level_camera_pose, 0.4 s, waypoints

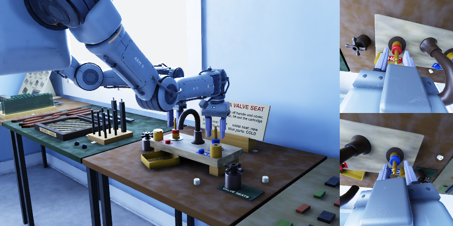R 159 362 1176, 0 100 0, 90 0 -44, 42. L 9 364 1334, 0 100 0, 70 0 -71, 42. Base. Camera 496, -1 23 97, 100 4 0
R540590544500600500590500456042 L502591583500600500570500429042 B500500500

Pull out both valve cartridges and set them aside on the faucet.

R540598546500600500571500429042 L503598584500600500570500429042
